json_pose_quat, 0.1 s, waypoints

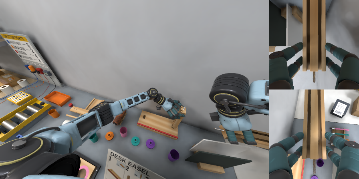R 400 -258 362, 7 -57 -82, -99 -12 0, 41, tips 19 -28 130, 19 29 131, -19 29 131, -19 -29 131. L 545 -120 212, 1 -91 -42, 100 0 1, 42, tips 19 29 130, 19 -29 131, -19 -29 131, -19 29 131. Base. Head 22 41. Camera 133 30 700, 70 28 -66, 37 -93 0
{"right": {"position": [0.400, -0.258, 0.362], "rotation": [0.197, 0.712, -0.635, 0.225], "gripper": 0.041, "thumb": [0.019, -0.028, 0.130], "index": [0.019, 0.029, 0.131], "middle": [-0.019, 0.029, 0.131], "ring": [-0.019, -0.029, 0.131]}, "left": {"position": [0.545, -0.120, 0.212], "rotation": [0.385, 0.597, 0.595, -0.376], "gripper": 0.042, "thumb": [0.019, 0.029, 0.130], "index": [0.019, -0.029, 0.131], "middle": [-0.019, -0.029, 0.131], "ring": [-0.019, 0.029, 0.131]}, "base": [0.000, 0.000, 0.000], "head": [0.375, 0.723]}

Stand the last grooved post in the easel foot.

{"right": {"position": [0.401, -0.257, 0.362], "rotation": [0.197, 0.713, -0.635, 0.223], "gripper": 0.026, "thumb": [0.019, -0.007, 0.123], "index": [0.019, -0.006, 0.116], "middle": [-0.019, -0.006, 0.117], "ring": [-0.019, 0.005, 0.117]}, "left": {"position": [0.546, -0.117, 0.210], "rotation": [0.384, 0.594, 0.596, -0.380], "gripper": 0.027, "thumb": [0.019, 0.011, 0.126], "index": [0.019, 0.002, 0.120], "middle": [-0.019, 0.002, 0.119], "ring": [-0.019, -0.001, 0.120]}}
